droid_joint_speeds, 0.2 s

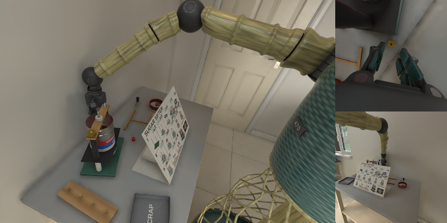R joints 98 15 37 62 -52 -52 111, 933 -160 119, 0 0 -100, 99 15 0, 39. Torso joints 798. Base. Camera 488 408 720, 12 -78 -61, -96 -26 14

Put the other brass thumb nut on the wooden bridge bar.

[-0.25, -0.07, -0.01, -0.22, 0.00, 0.09, -0.06, 0.65, -0.005, 0.000, 0.000, 0.00]
